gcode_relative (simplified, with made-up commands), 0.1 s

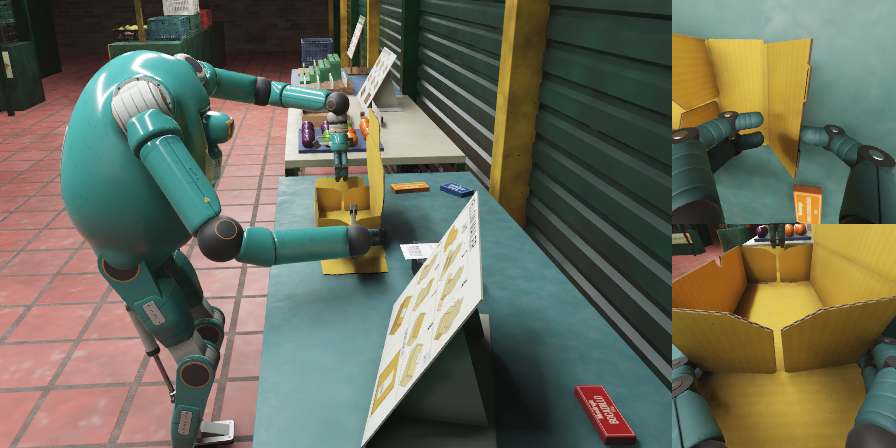R 485 -107 796, 4 93 -37, 100 -4 2, 126, tips 0 -94 132, 12 86 137, -12 85 139. L 489 249 837, 2 -19 -98, 2 98 -19, 35, tips 0 24 126, 12 -28 131, -12 -28 131. Base. Camera 348 -1523 1410, 6 92 -37, 100 -7 -1

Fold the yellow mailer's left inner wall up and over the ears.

T1 M100 (index) 0.0 1.0 -0.6
T1 M100 (middle) 0.0 -1.1 0.1
T2 G91 G1 X0.1 Y-6.1 Z4.3 A0.4 B0.1 C0.1 S28.3
